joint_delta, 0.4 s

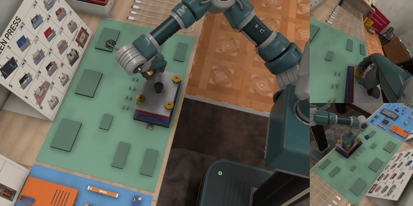R joints 118 23 -123 87 -70 108 -14, 521 -152 85, -1 0 -100, -41 -91 1, 19, tips 9 28 124, 24 64 126, 6 62 125, -10 42 56, -22 42 51. Torso joints 589. Base. Camera 352 498 1051, 11 -48 -87, -97 -26 2

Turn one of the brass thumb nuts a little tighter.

R459505487335738521868484t517526491i497487495m499492497r500500500l501499500 B500500500
